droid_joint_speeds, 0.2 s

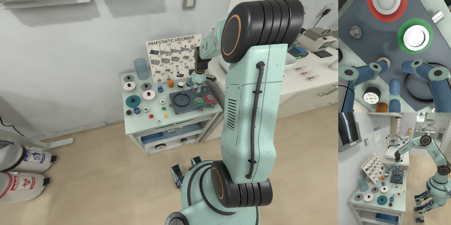R joints 17 28 96 -2 46 -121, 478 -172 106, -1 -7 -100, -26 96 -7, 26, tips 0 -21 146, 18 11 146, -18 11 146. Torso joints 249. Base. Head -20 59. Camera 38 186 681, 49 -18 -86, -34 -94 0

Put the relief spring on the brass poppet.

[-0.09, -0.46, 0.87, 0.03, -0.39, 0.07, 0.82, 0.000, 0.000, 0.000, 0.000, 0.000, 0.000, 0.000, 0.000, 0.000, 0.000, 0.000, 0.000, 0.00, 0.00, 0.00]
